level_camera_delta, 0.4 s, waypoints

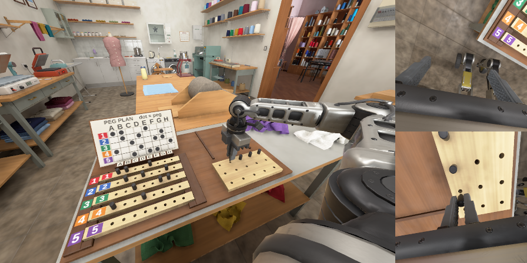R 134 370 393, 0 100 0, 35 0 -94, 12. L -357 255 14, 0 100 0, 81 0 59, 110. Base. Head -36 33. Camera 438, 0 55 84, 100 0 0

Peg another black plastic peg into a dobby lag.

R426478458500499500488 L500500500
